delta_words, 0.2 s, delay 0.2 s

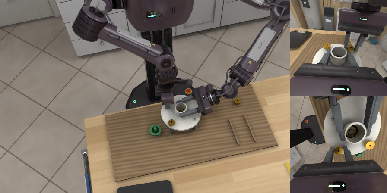R -10 1263 749, 0 100 0, 5 0 -100, 33. L 45 1253 708, -93 34 -17, -18 0 98, 49. Base. Camera 1366, -7 85 52, 100 8 0

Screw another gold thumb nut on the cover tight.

R near 1 ccw 54 L right 0 tipaway 0 close 10 B500500500
